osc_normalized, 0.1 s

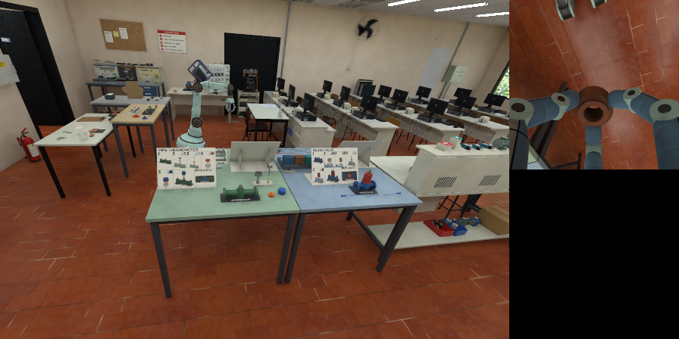R 337 1 1145, -1 0 -100, 76 64 0, 33, tips 0 -25 145, 21 12 145, -21 12 146. Base. Camera 110 -2550 1823, 19 85 -49, 98 -18 7

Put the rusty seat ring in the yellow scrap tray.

[0.000, 0.000, 0.000, 0.000, 0.000, 0.000, 0.75, 0.000, 0.000, 0.000, 0.000, 0.000, 0.000, 0.000, 0.000, 0.000, 0.011, 0.001, -0.002]
